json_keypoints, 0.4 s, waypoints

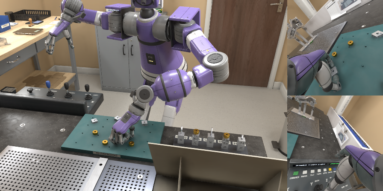R 350 -332 272, 0 0 -100, 95 -30 0, 96, tips 15 -12 123, 21 106 124, 4 106 125, -13 107 122. L 542 141 14, 0 0 -100, -92 40 0, 16, tips 17 -25 106, 17 -69 107, 6 -43 74, -10 -41 66. Camera 1225 640 695, -76 -44 -48, -50 87 -1
{"right": {"points": [349.9, -332.5, 392.4, 295.0, -315.2, 272.2, 405.7, -349.7, 272.6], "thumb": [15.0, -12.0, 123.1], "index": [21.1, 105.6, 124.2], "middle": [4.0, 106.3, 125.3], "ring": [-12.5, 106.7, 121.6]}, "left": {"points": [542.2, 141.6, 133.8, 525.5, 148.2, 13.8, 558.4, 133.9, 13.8], "thumb": [16.8, -25.1, 106.2], "index": [17.1, -68.6, 107.4], "middle": [6.1, -43.5, 74.4], "ring": [-9.8, -40.5, 66.4]}}

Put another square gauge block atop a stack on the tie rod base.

{"right": {"points": [350.8, -332.8, 392.0, 295.8, -315.5, 271.8, 406.6, -350.0, 272.2]}, "left": {"points": [541.7, 141.4, 132.7, 528.9, 146.8, 12.7, 555.1, 135.6, 12.8], "thumb": [17.6, -28.7, 106.3], "index": [17.0, -64.2, 107.6], "middle": [6.0, -43.5, 74.2], "ring": [-9.8, -40.5, 66.5]}}
